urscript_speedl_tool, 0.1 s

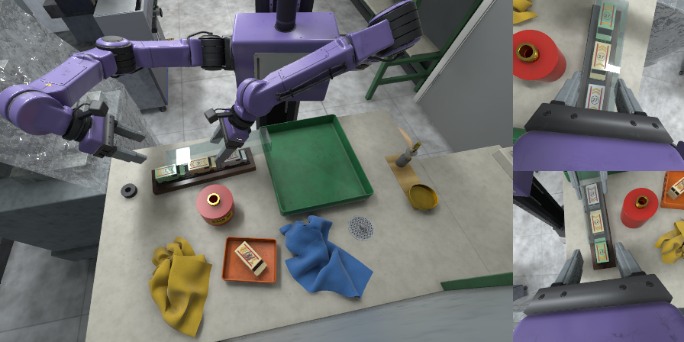R -313 489 355, 57 81 15, 26 0 -97, 60. L -129 573 405, -57 81 -15, -26 0 97, 62. Base. Camera 683, -2 87 50, 100 2 0

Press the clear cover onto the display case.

speedl(in_tool([0.000, 0.000, 0.000, 0.00, 0.00, 0.00]), a=5) # right
rq_move(91) # right
speedl(in_tool([0.094, 0.007, 0.095, 0.00, 0.00, 0.00]), a=5) # left
rq_move(114) # left
set_base([0.000, 0.000, 0.00])
